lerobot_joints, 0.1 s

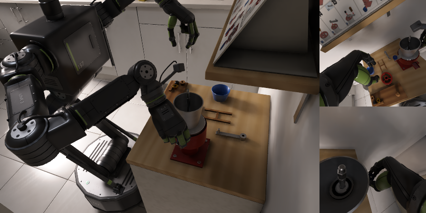R joints 86 43 -83 107 -130 95 -76, 544 -202 171, 11 12 -99, 76 -65 0, 14, tips 11 29 124, 23 60 125, 4 58 124, -10 43 56, -22 42 50. L joints 119 40 -91 114 83 -79 80, 462 84 323, 0 -17 -98, -100 -1 1, 35, tips 15 -21 124, 24 -72 125, 6 -72 125, -10 -40 66, -21 -39 59. Torso joints 340. Base. Camera 687 -588 686, -34 65 -68, 92 37 -10
{"right_j1.pos": 86.4, "right_j2.pos": 43.0, "right_j3.pos": -82.8, "right_j4.pos": 107.0, "right_j5.pos": -129.6, "right_j6.pos": 95.5, "right_j7.pos": -76.0, "right_grip.pos": 15, "right_thumb_x.pos": 11.4, "right_thumb_y.pos": 29.4, "right_thumb_z.pos": 123.9, "right_index_x.pos": 22.8, "right_index_y.pos": 59.7, "right_index_z.pos": 125.4, "right_middle_x.pos": 4.3, "right_middle_y.pos": 57.9, "right_middle_z.pos": 124.2, "right_ring_x.pos": -10.1, "right_ring_y.pos": 43.2, "right_ring_z.pos": 55.7, "right_little_x.pos": -22.0, "right_little_y.pos": 42.1, "right_little_z.pos": 50.5, "left_j1.pos": 118.8, "left_j2.pos": 40.0, "left_j3.pos": -91.3, "left_j4.pos": 113.7, "left_j5.pos": 83.5, "left_j6.pos": -79.2, "left_j7.pos": 80.5, "left_grip.pos": 37, "left_thumb_x.pos": 15.0, "left_thumb_y.pos": -21.5, "left_thumb_z.pos": 124.5, "left_index_x.pos": 23.7, "left_index_y.pos": -71.8, "left_index_z.pos": 125.2, "left_middle_x.pos": 6.0, "left_middle_y.pos": -71.8, "left_middle_z.pos": 125.0, "left_ring_x.pos": -9.8, "left_ring_y.pos": -40.1, "left_ring_z.pos": 66.1, "left_little_x.pos": -21.2, "left_little_y.pos": -39.3, "left_little_z.pos": 59.3, "t1.pos": 340.3, "forward.pos": 0.0, "left.pos": 0.0, "turn_left.pos": 0.0}

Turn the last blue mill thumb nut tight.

{"right_j1.pos": 86.6, "right_j2.pos": 41.7, "right_j3.pos": -82.8, "right_j4.pos": 105.9, "right_j5.pos": -129.5, "right_j6.pos": 97.2, "right_j7.pos": -74.0, "right_grip.pos": 0, "right_thumb_x.pos": 28.4, "right_thumb_y.pos": 67.9, "right_thumb_z.pos": 105.9, "right_index_x.pos": 20.0, "right_index_y.pos": 40.3, "right_index_z.pos": 117.0, "right_middle_x.pos": 5.1, "right_middle_y.pos": 43.7, "right_middle_z.pos": 116.8, "right_ring_x.pos": -10.2, "right_ring_y.pos": 43.5, "right_ring_z.pos": 55.6, "right_little_x.pos": -21.3, "right_little_y.pos": 41.2, "right_little_z.pos": 50.9, "left_j1.pos": 118.7, "left_j2.pos": 40.1, "left_j3.pos": -91.3, "left_j4.pos": 113.7, "left_j5.pos": 83.5, "left_j6.pos": -79.1, "left_j7.pos": 80.4, "left_grip.pos": 37, "left_thumb_x.pos": 14.9, "left_thumb_y.pos": -21.1, "left_thumb_z.pos": 124.0, "left_index_x.pos": 23.7, "left_index_y.pos": -71.6, "left_index_z.pos": 125.1, "left_middle_x.pos": 6.0, "left_middle_y.pos": -72.0, "left_middle_z.pos": 124.9, "left_ring_x.pos": -9.9, "left_ring_y.pos": -40.4, "left_ring_z.pos": 65.6, "left_little_x.pos": -20.9, "left_little_y.pos": -39.3, "left_little_z.pos": 59.4, "t1.pos": 340.4, "forward.pos": 0.0, "left.pos": 0.0, "turn_left.pos": 0.0}
